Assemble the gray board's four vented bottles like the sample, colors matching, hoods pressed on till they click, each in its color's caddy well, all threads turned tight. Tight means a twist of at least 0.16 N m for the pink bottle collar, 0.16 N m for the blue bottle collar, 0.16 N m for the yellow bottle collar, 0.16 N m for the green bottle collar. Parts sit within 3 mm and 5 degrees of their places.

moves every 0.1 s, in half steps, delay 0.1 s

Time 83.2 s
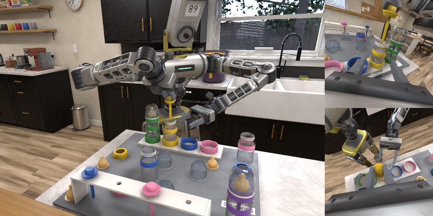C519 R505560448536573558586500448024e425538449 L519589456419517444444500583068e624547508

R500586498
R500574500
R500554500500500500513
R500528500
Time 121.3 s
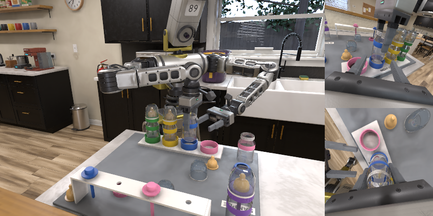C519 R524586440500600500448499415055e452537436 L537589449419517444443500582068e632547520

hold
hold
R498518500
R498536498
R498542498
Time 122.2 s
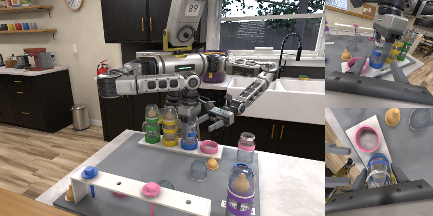C519 R523595439500600500448500415067e452542436 L537589449419517444443500582068e632547520

hold
hold
hold
R500468500
R500436498
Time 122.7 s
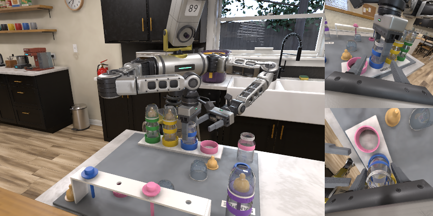C519 R523595439500600500448500415067e451542436 L537589449419517444443500582068e632547520

R494412494500502498500
R484406486
R462422464500506498500
R440446444500508498475e450480518
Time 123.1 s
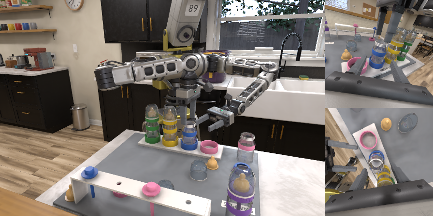C519 R521576437501600499447500415067e450535437 L537589449419517444443500582068e632547520

R426468430498510498500e438488524
R422480425498510498500
R422490425498510498500
R422494425496510496500
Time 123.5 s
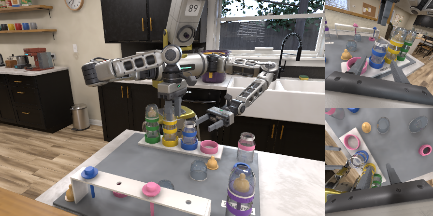C519 R505569422503600499441500419042e438532441 L537589449419517444443500582068e632547520

R420500425496512496500
R420504425496512498500
R423508423496510498500
R422510425496510498500
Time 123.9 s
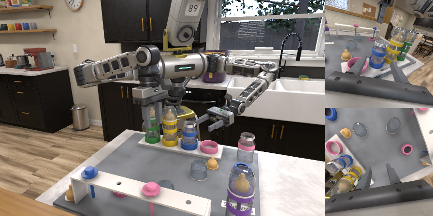C519 R488569406505600496434500425042e428534446 L537589449419517444443500582068e632547520

R422510425496510498500
R422512425496512498500
R422514425496512498500
R423514423496510498500
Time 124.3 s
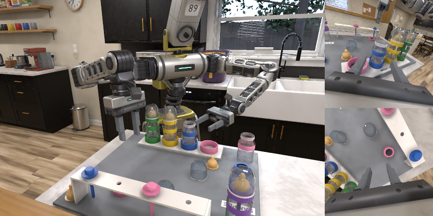C519 R471572390507600493428500430042e425536449 L537589449419517444443500582068e632547520

R423514423496510496500e510494494
R424516428496510498500
R434514436496510498500
R448514448496508498500
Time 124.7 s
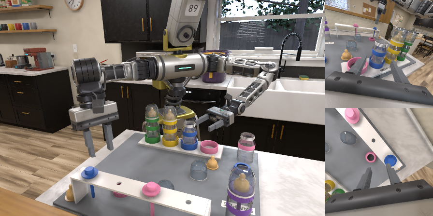C519 R454575374508599491423500436042e427535447 L537589449419517444443500582068e632547520

R472508470
R492502488
hold
hold
